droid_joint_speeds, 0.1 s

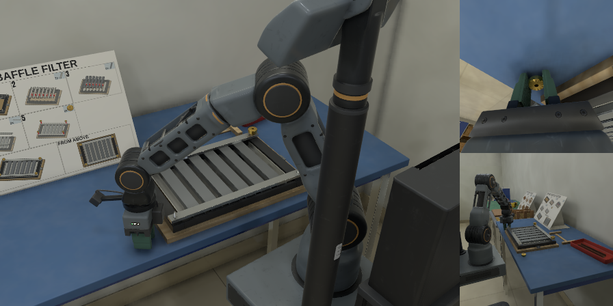R joints -51 18 112 0 50 0, 319 319 -1, 0 -1 -100, 78 -63 0, 23. Torso joints 394. Base. Camera -436 638 766, 67 -49 -56, -59 -81 1

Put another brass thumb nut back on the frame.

[0.00, -0.09, -0.04, 0.00, 0.13, 0.00, 1.00, 0.001, 0.000, 0.000, 0.00]
